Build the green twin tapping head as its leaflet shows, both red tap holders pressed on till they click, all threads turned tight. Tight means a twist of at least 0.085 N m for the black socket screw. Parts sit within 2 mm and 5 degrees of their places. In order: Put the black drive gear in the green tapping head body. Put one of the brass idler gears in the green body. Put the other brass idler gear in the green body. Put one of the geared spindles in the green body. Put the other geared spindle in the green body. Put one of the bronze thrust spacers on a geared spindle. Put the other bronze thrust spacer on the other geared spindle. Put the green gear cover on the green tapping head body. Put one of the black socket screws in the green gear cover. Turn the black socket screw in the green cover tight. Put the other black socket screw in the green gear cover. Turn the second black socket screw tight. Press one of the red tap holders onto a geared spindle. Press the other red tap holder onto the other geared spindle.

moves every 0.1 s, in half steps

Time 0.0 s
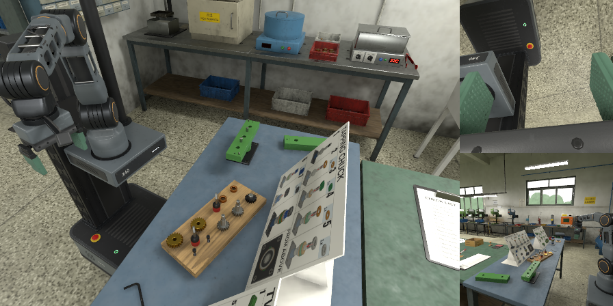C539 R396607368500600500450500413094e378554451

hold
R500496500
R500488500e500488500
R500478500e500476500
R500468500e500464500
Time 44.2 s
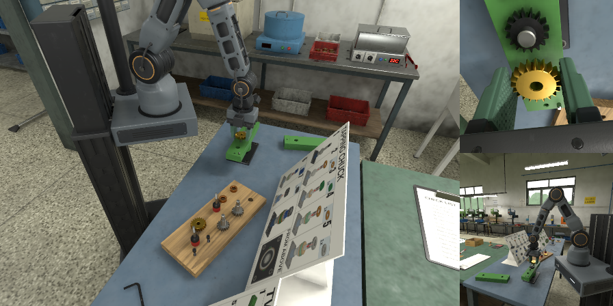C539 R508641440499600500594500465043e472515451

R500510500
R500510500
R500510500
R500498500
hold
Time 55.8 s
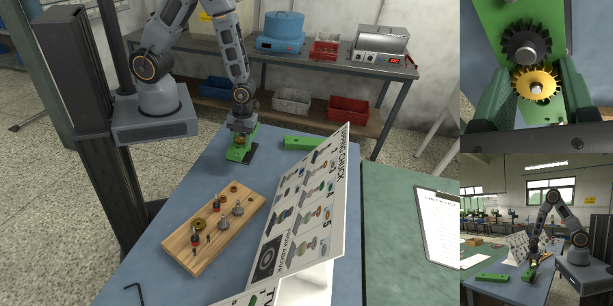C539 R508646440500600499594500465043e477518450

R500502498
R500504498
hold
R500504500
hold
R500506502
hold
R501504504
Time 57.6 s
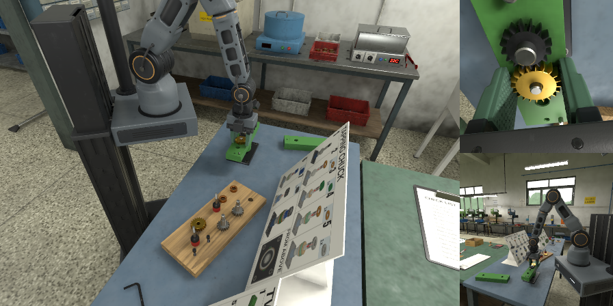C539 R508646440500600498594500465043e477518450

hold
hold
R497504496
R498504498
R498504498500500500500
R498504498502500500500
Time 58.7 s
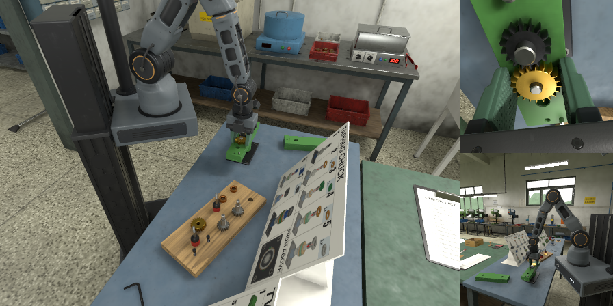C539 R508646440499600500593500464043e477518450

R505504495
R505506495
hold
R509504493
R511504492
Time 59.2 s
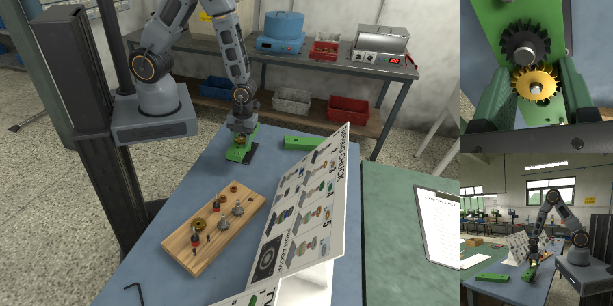C539 R508646440499600500593500464043e477518450

R511504491
R509502493
R508502497
R504504499
R500504502
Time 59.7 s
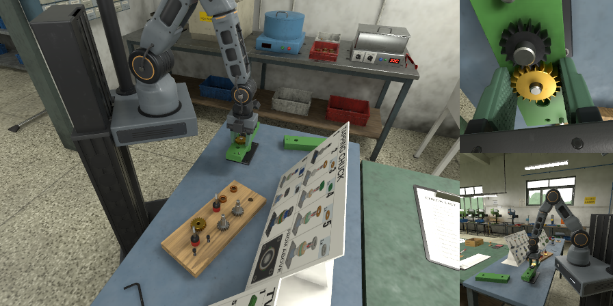C539 R508646440499600500593501464043e477518450

R499502504
R497504504
hold
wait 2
R498504500
hold
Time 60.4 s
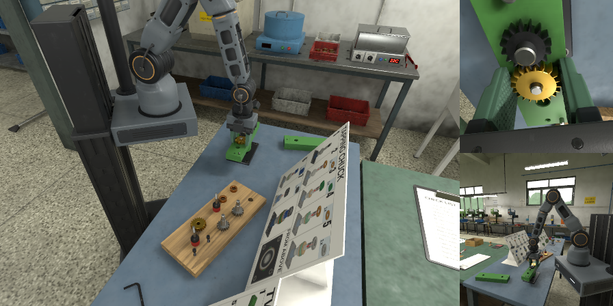C539 R508646440500600499593500464043e477518450

R496504501
R496504499
R497506496
R495504495
R493504495
R493504493
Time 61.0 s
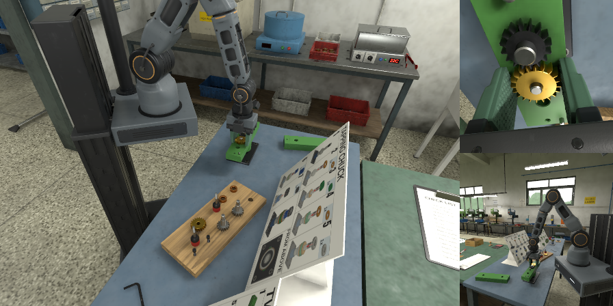C539 R508646440500600500593500464043e477518450

R493504491
R493502493
R496500497
R498498500
R501498504
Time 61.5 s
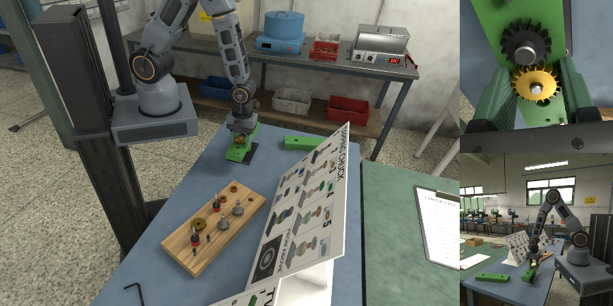C539 R508646440500600500593500464043e477518450

R503502506
R503504504
R501506504
hold
R500506502
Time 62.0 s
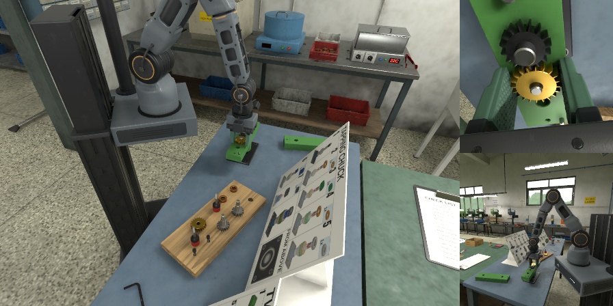C539 R508646440500600499593500464043e477518450

hold
R500504500
R500504498
R498504498
R498504500
R496504503
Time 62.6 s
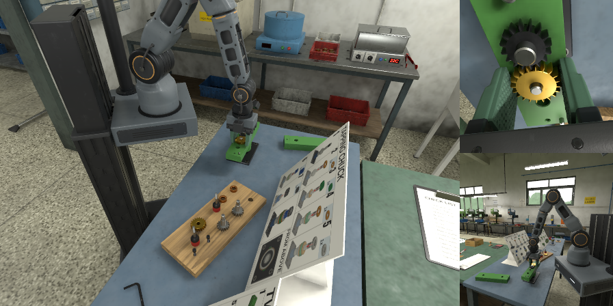C539 R508646440500600499593500464043e477518450

R494504501
hold
R492504503
R489506506
hold
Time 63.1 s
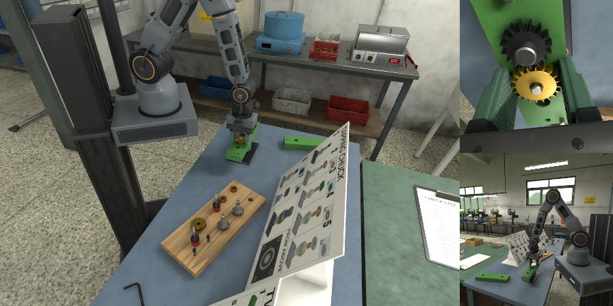C539 R508646440501600499593499464043e477518450

R485504506
R487504506
R489506506
R492506503
R498506502
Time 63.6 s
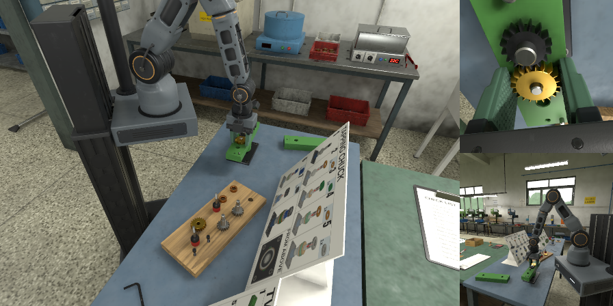C539 R508646440500600499593499464043e477518450

R500506500
R504506497
hold
R504504497
hold
R502504500
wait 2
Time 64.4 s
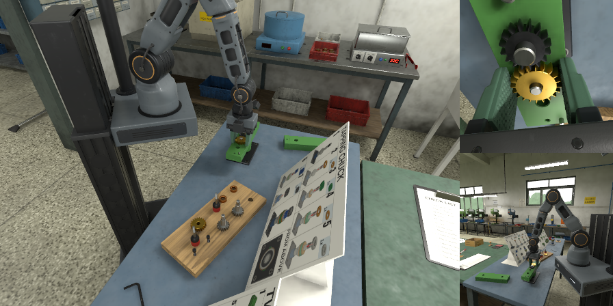C539 R508646440500600499593500464043e477518450

R504504503
hold
R503504506
R505504505
R507504507
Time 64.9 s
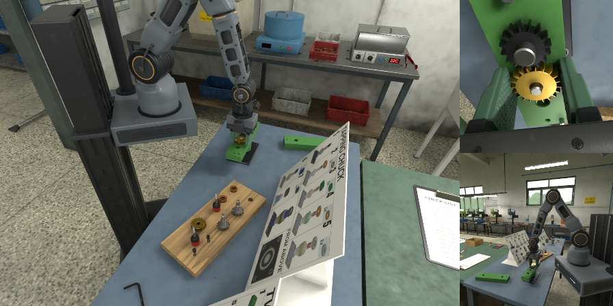C539 R508646440500600499593500464043e477518450

R509504511
R509502509
R507500507
R502498502
R500498498
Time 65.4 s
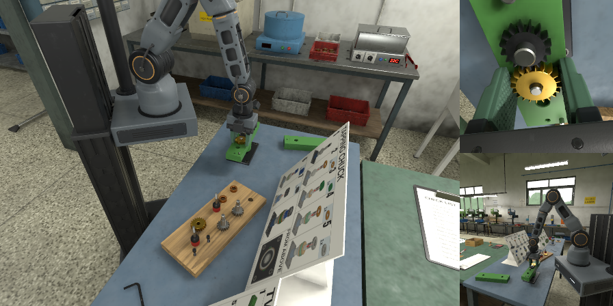C539 R508646440500600499593500464043e477518450

R499500496
R499502494500502500500
R499504496
R499506496
hold
R500504498
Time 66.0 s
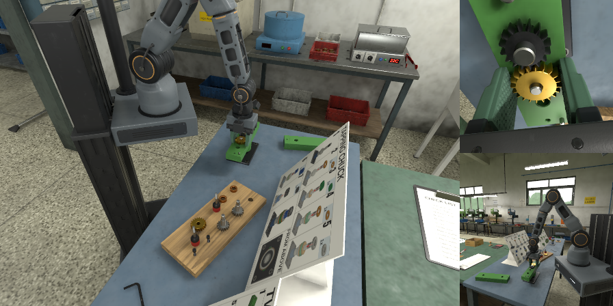C539 R508646440500600499593500464043e477518450

R498504500
R498504502
R499504504500498500500
hold
hold
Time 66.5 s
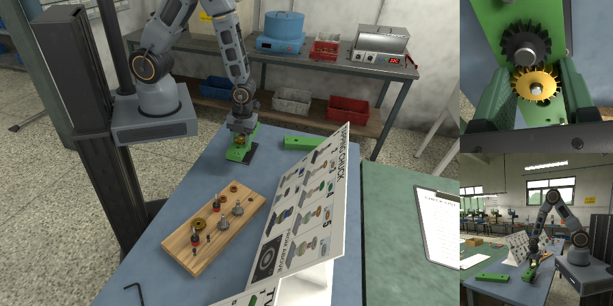C539 R508646440500600499593500464043e477518450

R500500500
hold
R500502502
hold
hold
R500500500
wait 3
R500500502500500500511
hold
hold
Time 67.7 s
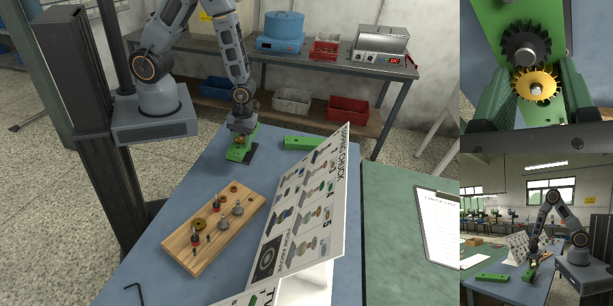C539 R508646440500600499593500464043e477518450

hold
hold
hold
hold
hold
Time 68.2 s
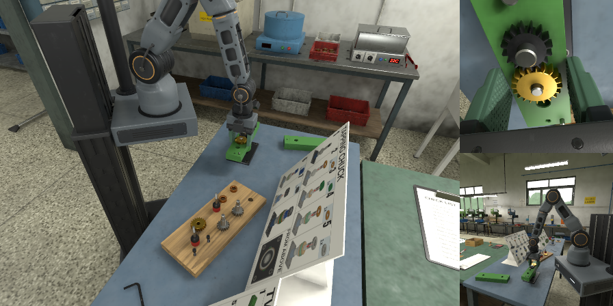C539 R508646440500600499593500464054e477518450

R500490500
R500480500
R498476500
R498478498
R490476487500502500500
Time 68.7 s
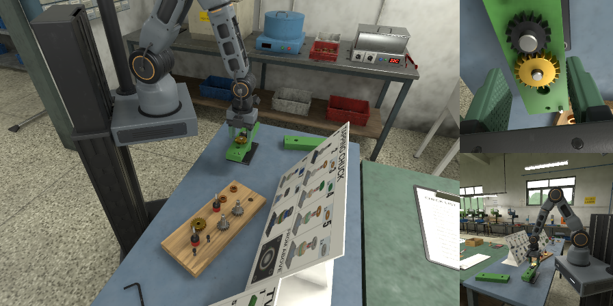C539 R508641440500600499593500464054e473515451

R478474473500508500508
R466478454500522500500
R456484439500534500500
R448490428500546500500
R445496422500554500500
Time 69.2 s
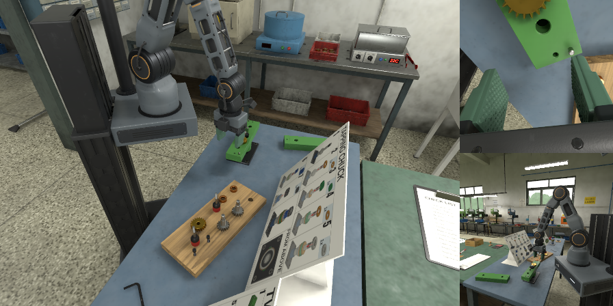C539 R496636425500600500579500439062e464511447

R445500422500558502500
R448502424500560502500
R450502426498560500500
R454504427498560500500
R456506427498560500500
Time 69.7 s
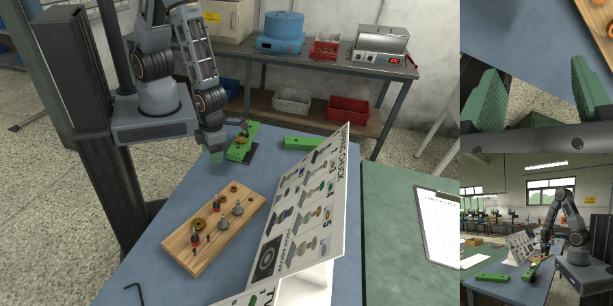C539 R483637405500600500536500407062e457512437

R458506427500560500500
R460508427500560502500
R462510424498560502500
R466512424498558500500
R469512421498558500500
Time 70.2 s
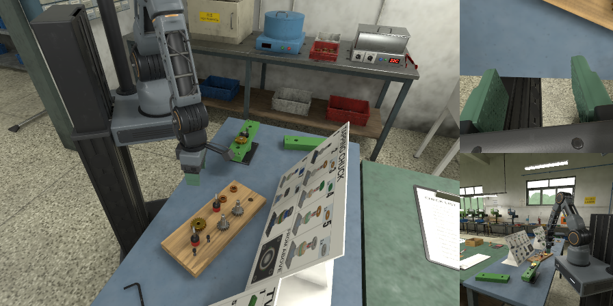C539 R472639386500600500482500402062e453516426

R479516418500558500500
R489520417500556500500
R502524423500550500500
R511528434498544500500
R521534449498538500500
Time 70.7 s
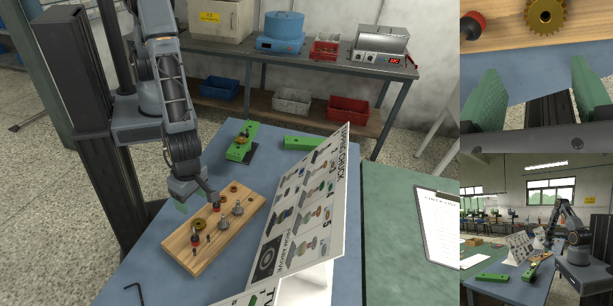C539 R471645366500600500439500421062e454525413

R525538460498532500500
R519538477500526500500
R513536490500520500500
R508522497
hold
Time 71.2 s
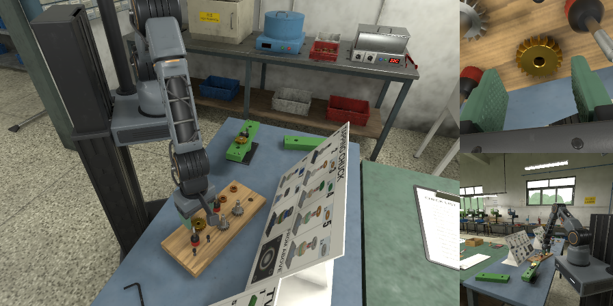C539 R475654361500600500426500433062e458534406

hold
hold
R503506492500502500500
R506512485
R504520487
R501522496
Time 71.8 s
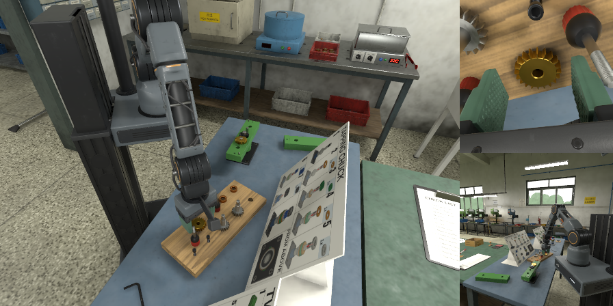C539 R476656359500600500425500434062e458536404

R500522500
R500516500
R500508500
R500502500
hold
R500500500500500500460
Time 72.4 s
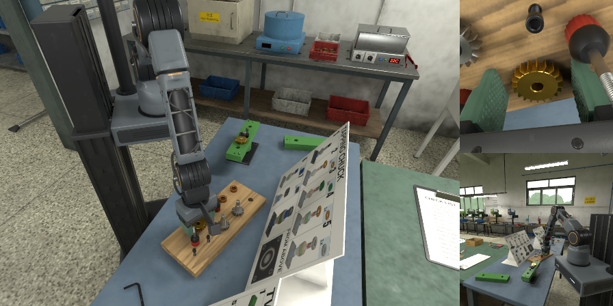C539 R476659359500600500425500434062e459539402

R500500500500500500460
R500500500500500500460
R500500500500500500460
R500500500500500500460
R500500500500500500460
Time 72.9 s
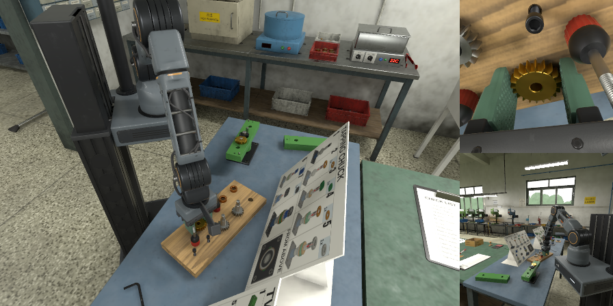C539 R476660359500600500425500434043e459539402

R500500500500500500490
R500500500500500500490
R500494500500500500490
R500482500
R500468500
R500458500
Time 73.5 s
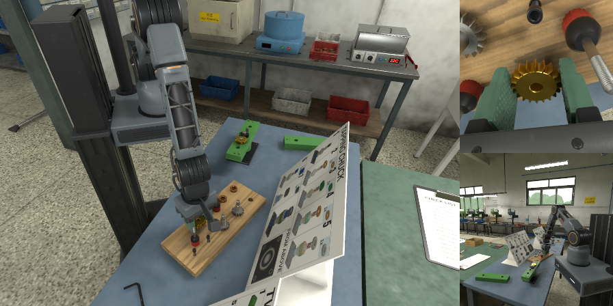C539 R476655359500600500425500434043e458537404

R500448500
R500442500
R500442500
R500448500
R500462500
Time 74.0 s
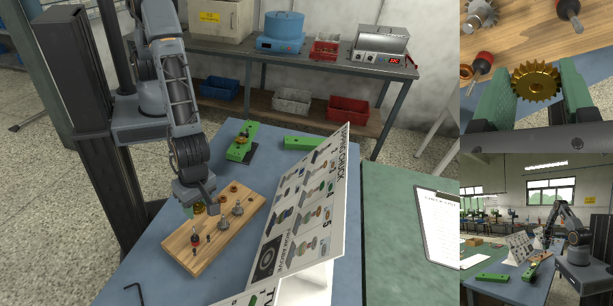C539 R476641359500600500425500434043e455528411

R500482500
hold
hold
hold
R503478510500498500500
R507458523500492500500
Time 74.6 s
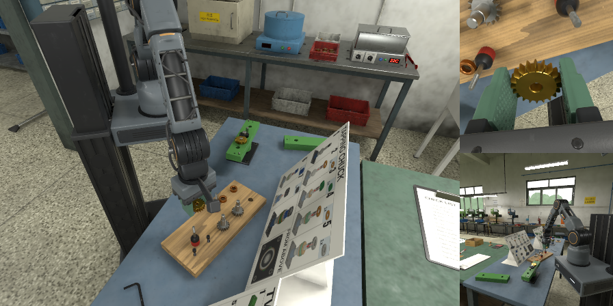C539 R476638360500600500425500433043e455526413

R512452549500480500500
R517458570500466500500
R526466589500454500500
R532474603502446500500
R534482606502442500500
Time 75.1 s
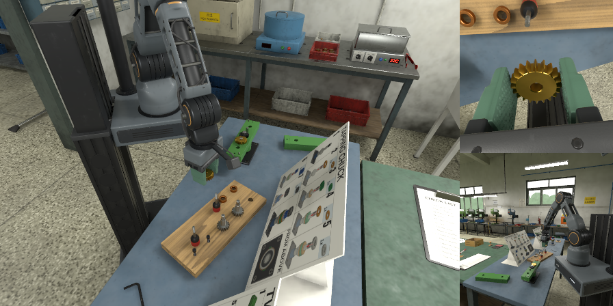C539 R482628379500600500452500412043e454515428

R536490602500440500500
R537496598500440500500
R539498596502440500500
R539502594502438500500
R538506592502438500500
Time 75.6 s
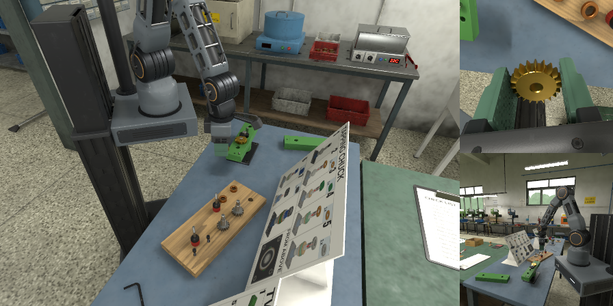C539 R492627405500600499506499400043e456510442

R538508592502440500500
R538510592500440500500
R537510594500440500500
R537510594502440500500
R539506596502440500500
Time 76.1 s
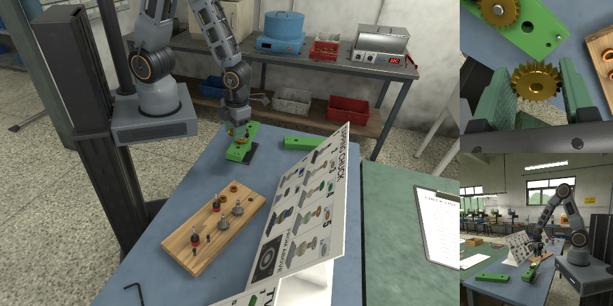C539 R503629430500600499558500418043e460509451

R539504596502442500500
R536504592502448500500
R533508584502454500500
R529522569502460500500
R523536551502468500500
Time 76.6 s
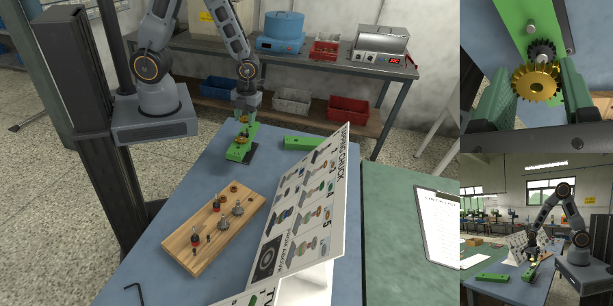C539 R512632452499600500588500453043e466511459

R514542530502476498500
R508538515500482498500
R503522506500490500500
hold
hold
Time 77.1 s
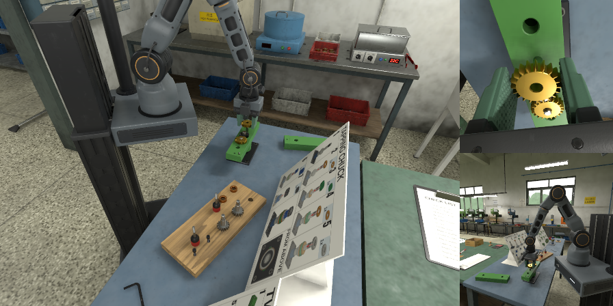C539 R514639457500600500594500465043e474515460

hold
R500502500
R500506500
R502508500
R504510501
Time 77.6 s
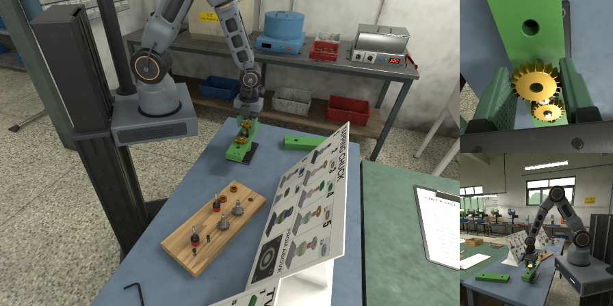C539 R514640457500600500594500465043e475515460

R502510502
R500508500
R500508500
R500510500
R500512500
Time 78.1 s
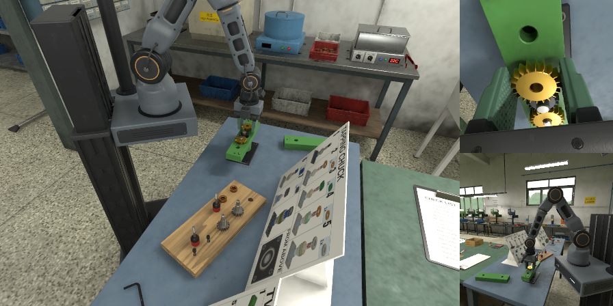C539 R514643457500600500594500465043e477517460

R500510500
R500508500
R500510500
R500510500
R500508500
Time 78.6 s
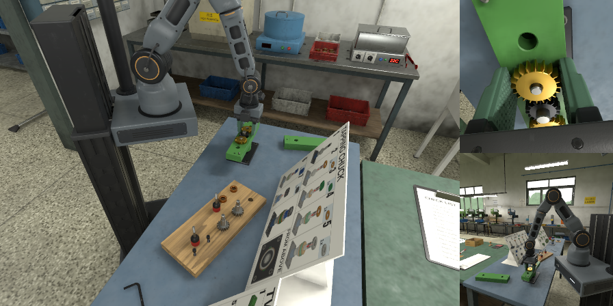C539 R514646457500600500594500465043e480519460

hold
hold
R500504500498500500511
hold
R500504500500500500500
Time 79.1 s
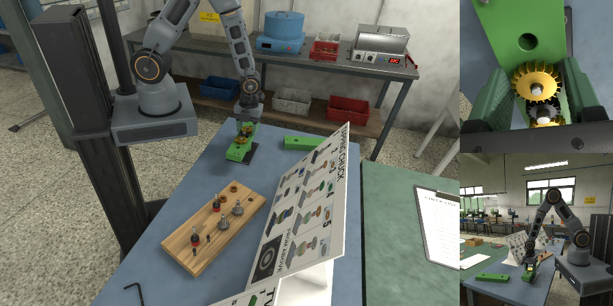C539 R514646457500600499594500465053e480519460

R500504500
hold
hold
R500492500
R498480500
R498476500
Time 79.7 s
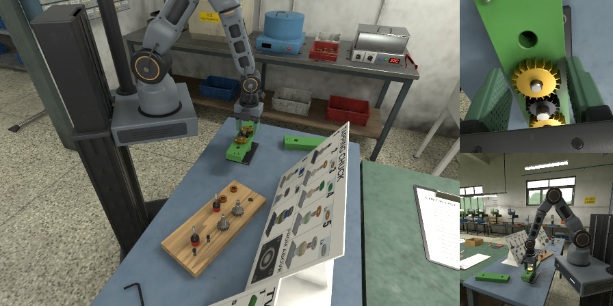C539 R514645457500600500594500465054e478518460

R500476498
R499468490500502500500
R495460474500506500478
R489464447500516500500
R483476419500528500500
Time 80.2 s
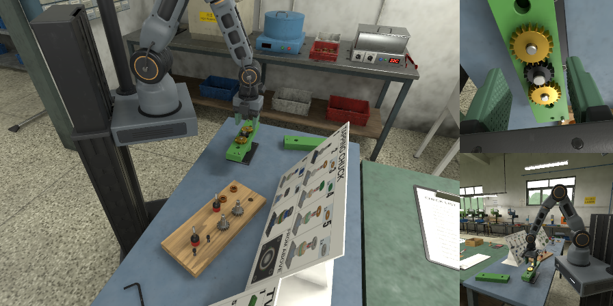C539 R513636451500600500592500460054e470513458

R478484396500540500500
R472486383500548500500
R471482375498554500500
R471480373498558500500
R473482372498560500500
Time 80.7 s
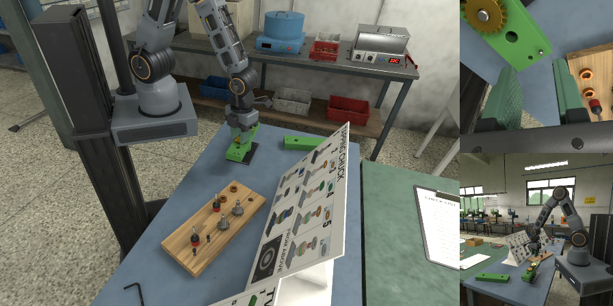C539 R506631420501600500565500424032e463512446

R473488372498562502500
R473496372498562502500
R471504373500562500500
R467512375500560500500
R466518379498556500500
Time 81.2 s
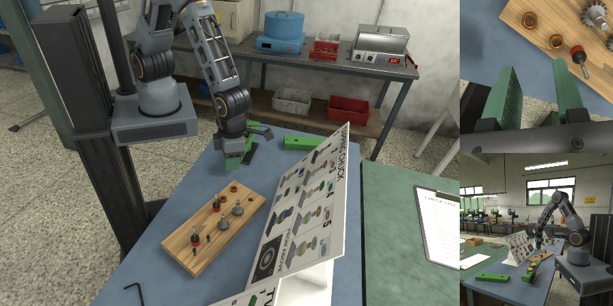C539 R497630387500600501514501401032e462517430

R466524392498550500500
R467528405498542500500
R474534425498534500500
R480540442498528500500
R487542461498520500500
